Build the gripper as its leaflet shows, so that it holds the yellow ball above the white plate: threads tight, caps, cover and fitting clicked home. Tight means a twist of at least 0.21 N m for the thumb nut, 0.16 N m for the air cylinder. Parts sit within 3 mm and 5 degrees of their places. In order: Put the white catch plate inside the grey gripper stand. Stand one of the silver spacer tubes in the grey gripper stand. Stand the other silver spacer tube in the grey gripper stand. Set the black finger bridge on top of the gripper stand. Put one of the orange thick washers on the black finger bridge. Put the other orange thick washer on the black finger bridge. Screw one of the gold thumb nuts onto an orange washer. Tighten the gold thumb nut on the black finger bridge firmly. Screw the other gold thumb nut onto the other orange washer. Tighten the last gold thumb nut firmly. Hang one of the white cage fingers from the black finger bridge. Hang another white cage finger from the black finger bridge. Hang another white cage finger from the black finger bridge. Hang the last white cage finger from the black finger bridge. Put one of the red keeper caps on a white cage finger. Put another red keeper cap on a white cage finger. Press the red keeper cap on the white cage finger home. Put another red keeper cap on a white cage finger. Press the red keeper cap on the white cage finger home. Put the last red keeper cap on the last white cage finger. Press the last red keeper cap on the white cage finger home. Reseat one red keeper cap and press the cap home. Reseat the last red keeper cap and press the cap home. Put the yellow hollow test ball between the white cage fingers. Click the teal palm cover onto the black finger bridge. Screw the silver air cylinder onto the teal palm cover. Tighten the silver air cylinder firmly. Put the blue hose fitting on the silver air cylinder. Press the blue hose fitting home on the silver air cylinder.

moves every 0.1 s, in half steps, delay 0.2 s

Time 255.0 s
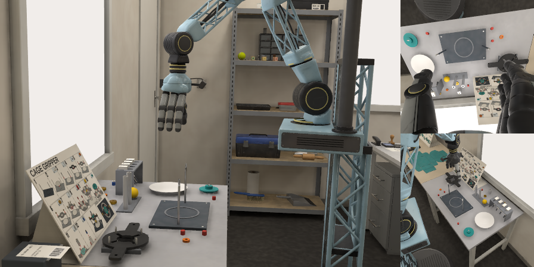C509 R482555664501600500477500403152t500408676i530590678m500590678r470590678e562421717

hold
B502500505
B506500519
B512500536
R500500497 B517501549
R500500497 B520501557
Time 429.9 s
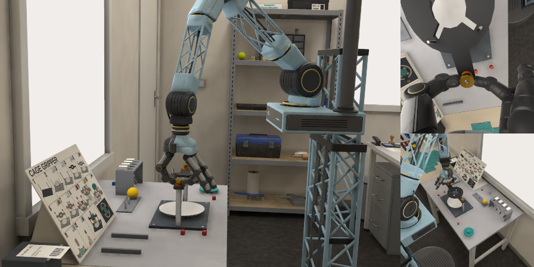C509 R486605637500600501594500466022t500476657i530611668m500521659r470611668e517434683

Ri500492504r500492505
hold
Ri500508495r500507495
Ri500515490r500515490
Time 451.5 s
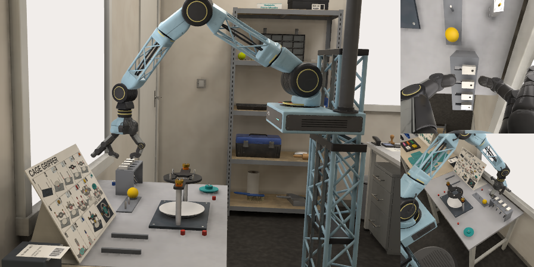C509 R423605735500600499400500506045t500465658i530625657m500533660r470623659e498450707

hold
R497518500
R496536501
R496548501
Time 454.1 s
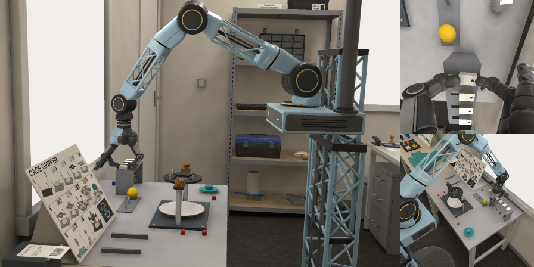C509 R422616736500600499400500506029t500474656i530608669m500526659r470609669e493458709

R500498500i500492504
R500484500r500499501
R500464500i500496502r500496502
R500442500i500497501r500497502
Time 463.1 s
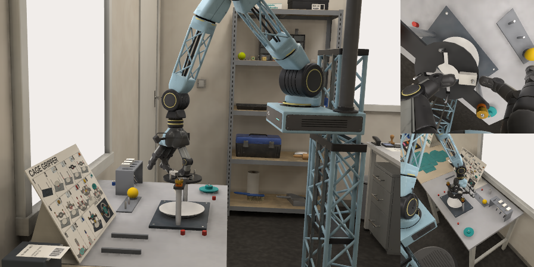C509 R481605677503600495434506575046t500464658i530624657m500534660r470624657e527430671

R451460561501484502500i500501500
R424474592503474500500
R414486605503470500500
R414494605503466500500
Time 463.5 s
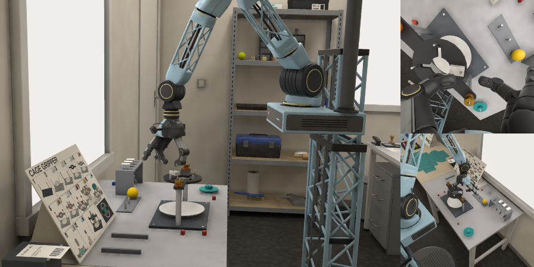C509 R472597689502600496426505568045t500464658i530625656m500533660r470624657e527427677

R414498605501464502500
R416504603502464503500
R416506603502462503500e447534559
R414508602502462503500
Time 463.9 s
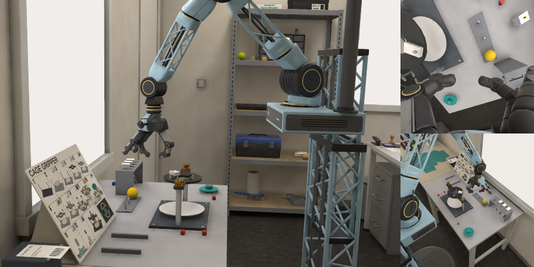C509 R453597711503600497411504546045t500464658i530625657m500533660r470624657e515432691

R414512602502464503500
R416516603501466504500
R417518602501470504500
R426522590501476504500
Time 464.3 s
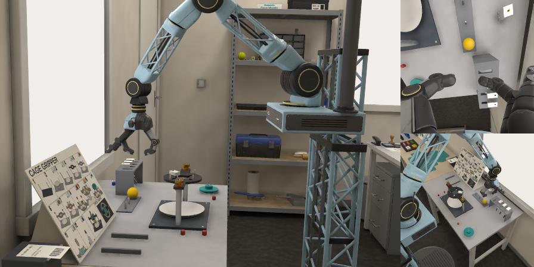C509 R435599733502600499402502520045t500464658i530625657m500533660r470624657e504441705

R445528566500482503500
R469522539501490502500
R488510514
hold
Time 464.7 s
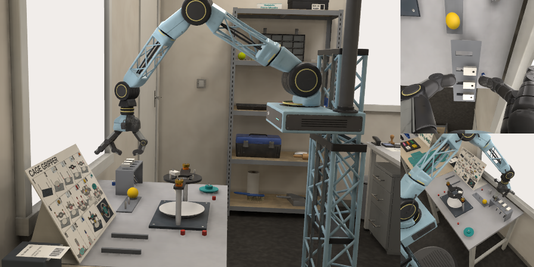C509 R423604748502600499400502506045t500464658i530625657m500533660r470624657e496451716

hold
hold
R500520497
R502538496
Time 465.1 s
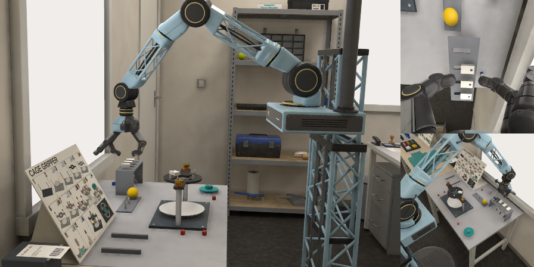C509 R423605748501600499400501506045t500464658i530625657m500533660r470624657e496451716

R500548497e484530499
R500544500e484528499
R503532500e488520501
R500520500e494510502
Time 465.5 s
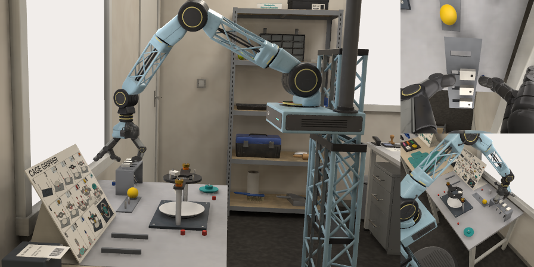C509 R423613747501600500400501506045t500464658i530625657m500533660r470624657e493457716

Re498504501
hold
hold
R501500502
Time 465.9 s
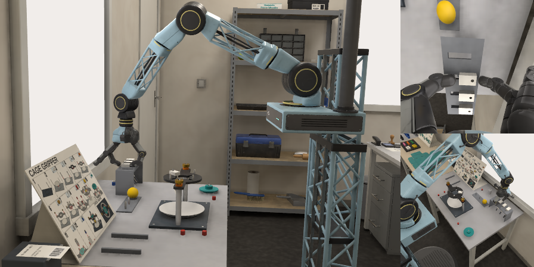C509 R423616747501600500400501506045t500464658i530625657m500533660r470624657e492458717

Rm500498500
Rt500504500m500495500
Rt500507500m500492500
Rt500510500m500501500
Rm500499500
Rt500503498i500498501m500492497r500498502
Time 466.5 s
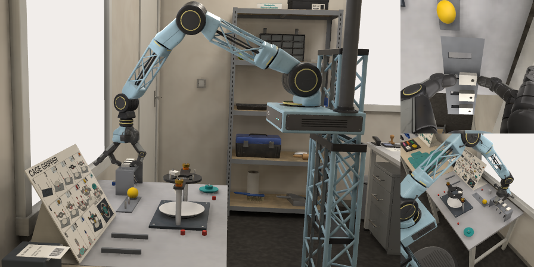C509 R423616747501600500400501506036t500469658i530625657m500528660r470624657e492458717

Rt500507495i500495504m500480491r500494505
Rt500513492i500493506m500472485r500493506
Ri500492506m500475487r500492506
Rt500516493i500492506r500492506
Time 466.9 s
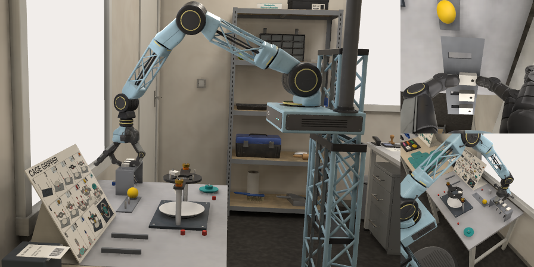C509 R423616747501600500400501506030t500472657i530621660m500525659r470621660e492458717

Ri500492506m500475488r500492506
Ri500492505r500492505
Ri500492505r500492505
Ri500492505r500492505
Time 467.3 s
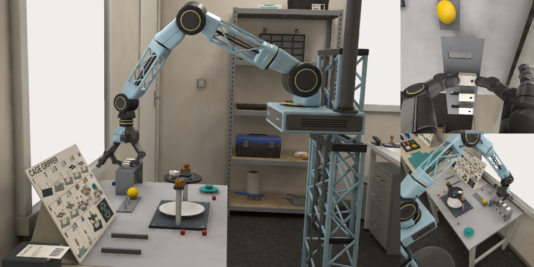C509 R423616747501600499400501506029t500473657i530612667m500525659r470611668e492458717

Ri500492505r500492505
R500496500i500492504
R500482500
R500464500i500496502
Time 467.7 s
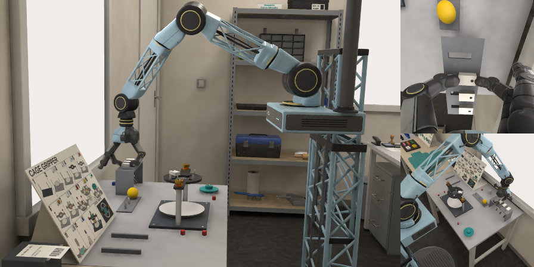C509 R423616747501600499400501506029t500473657i530602673m500525659r470602674e492458717

R502440499i500496501
R502424499
R500416500
R500416500500498500500e531452488
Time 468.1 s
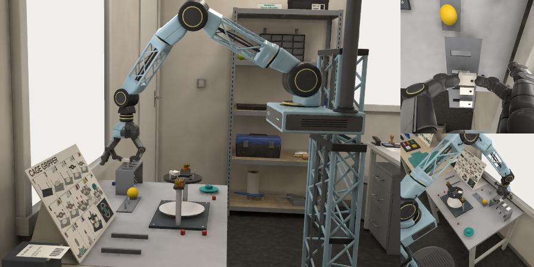C509 R423607747500600500400500506029t500473657i530595676m500525659r470600675e496450716

R502414496e535452486
R510410487500496500500e542446485
R529416455499488498500e553438474
R551428422499480498500
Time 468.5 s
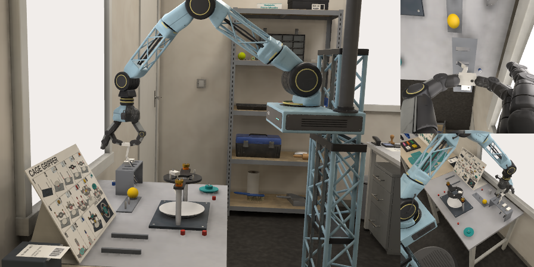C509 R423588747500600500400500505029t500473657i530594676m500525659r470600675e505439713

R564448400502476499500
R571464392502474499500
R573476388500472497500
R573482388500470497500
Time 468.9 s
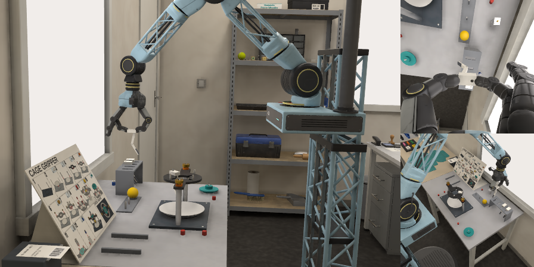C509 R434574730499600500400499490029t500473657i530594676m500525659r470600675e519425705

R573488388499468498500
R573492388499468498500
R574496390500468497500e549474459
R574500387500468497500e545478457
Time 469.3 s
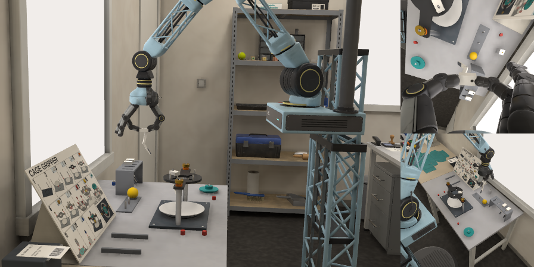C509 R450571706500600499405500468029t500473657i530594676m500525659r470600675e531416698

R573504385500470500500e542482460
R574510390499472498500e537488463
R572518391499474498500
R569526396499476498500
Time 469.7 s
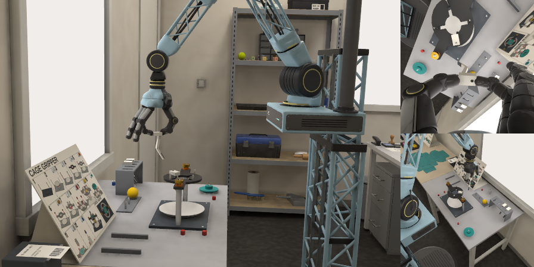C509 R465571682500600500415500447029t500473657i530594676m500525659r470600675e541412689

R552532420500482500500
R534536449500490500500
R514524476499496498500
hold
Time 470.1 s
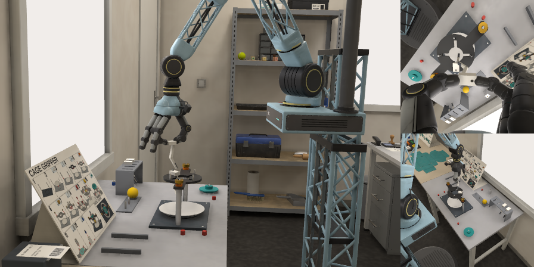C509 R478577663500600500424500435029t500473657i530594676m500525659r470600675e543414681

hold
hold
R498522501
R498542501500498500500
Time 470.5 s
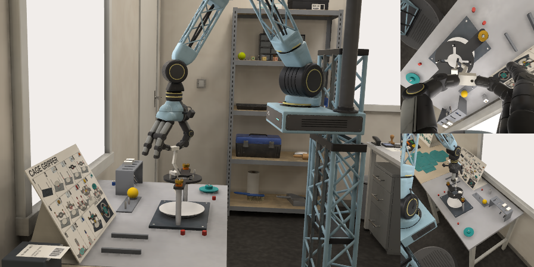C509 R479579661501600500425501434029t500473657i530594676m500525659r470600675e542414681

R498552501
R498550501
R500550500
R500550500
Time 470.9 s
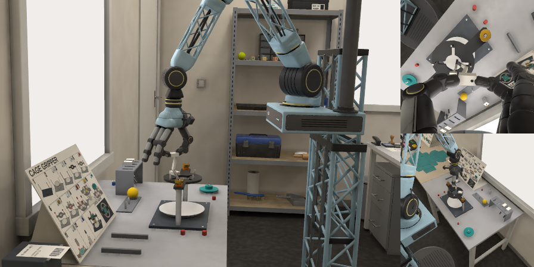C509 R479588661501600500425501433029t500473657i530594676m500525659r470600675e536420678

R500542500
R500530500
R501514502
hold
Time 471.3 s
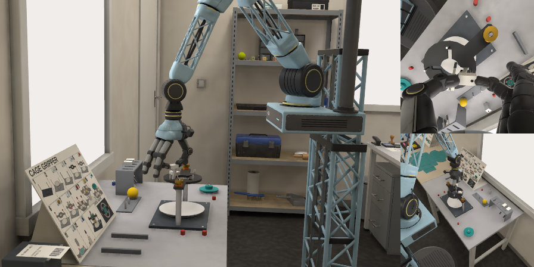C509 R479598661501600500425501433029t500473657i530594676m500525659r470600675e530425676

hold
hold
R499508498
R499514498500502500500
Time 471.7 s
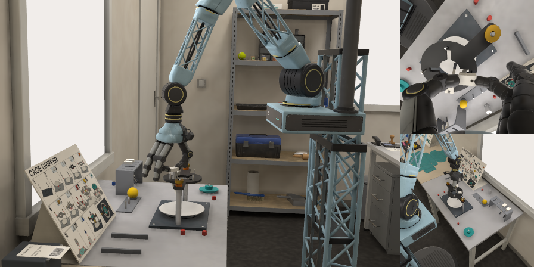C509 R479599661501600500425501433029t500473657i530594676m500525659r470600675e529426676

R500518500
R500516500
hold
hold
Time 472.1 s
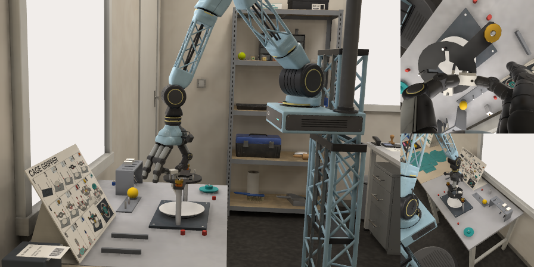C509 R479602661501600500425501434029t500473657i530594676m500525659r470600675e527428675

hold
R500510500
R500520500
R500520500
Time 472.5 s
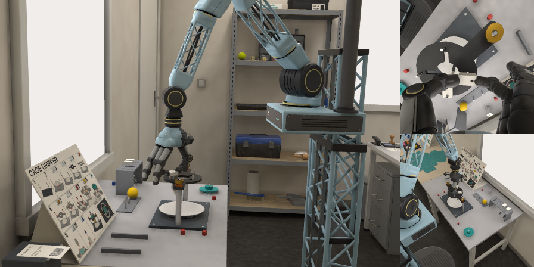C509 R479603661501600500425501434029t500473657i530594676m500525659r470600675e526429675

R500514500
R501508502
hold
hold
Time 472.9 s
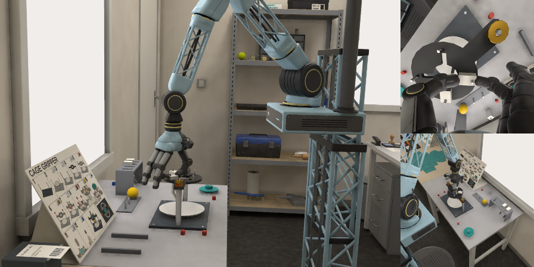C509 R479606661501600500425501434029t500473657i530594676m500525659r470600675e524431674

Rt500508497m500487495
Rt500499500m500499500
Rm500499500
R500502500m500499500
Rt500499500m500501500
Ri500502499r500502499
Rt500495501i500506498m500505500r500505497
Rt500493502i500517491m500508501r500514491
Rt500492501i500518490m500509501r500514491
Rt500497500i500516490m500508502r500514490
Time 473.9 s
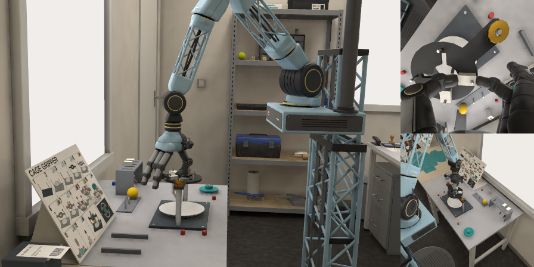C509 R479606661501600500425501434037t500468657i530598674m500528659r470603673e524431674

Ri500512491m500502501r500512491
Rt500501500i500510492m500498500r500509492
Ri500508494
R500498500r500502498
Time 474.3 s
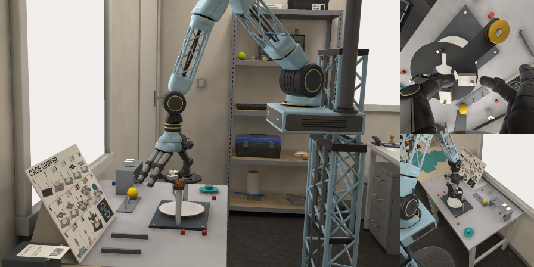C509 R479607661501600500425501434049t500464658i530618662m500536660r470621660e524431674

Rr500503497
Rr500503497
Rr500505496
Rr500505496
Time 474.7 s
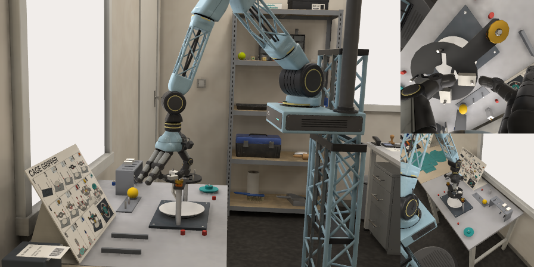C509 R479606661501600500425501434046t500464658i530625657m500534660r470619662e524431674

hold
Rr500503497
hold
hold
R501478502
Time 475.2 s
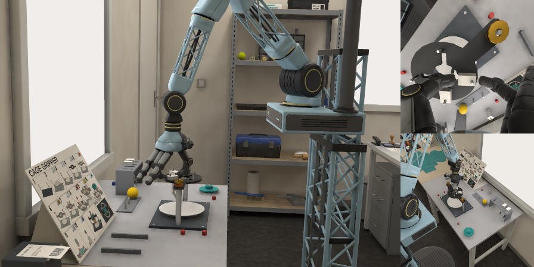C509 R479606661501600500425501434046t500464658i530625657m500534660r470624658e524431674

R496458508500502500500
R476454544500508500500e514472527
R452466585500514500500e494482548
R439480608500520500500
